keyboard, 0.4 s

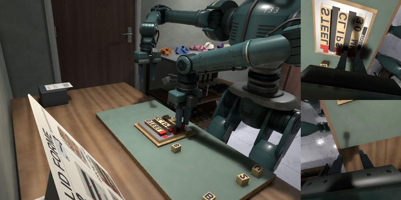R -5 279 920, 0 100 0, -84 0 -54, 50. L 125 356 660, 0 100 1, 84 0 54, 23. Base. Camera 423, 1 39 92, 100 -4 0

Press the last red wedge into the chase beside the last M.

L> f15 x9
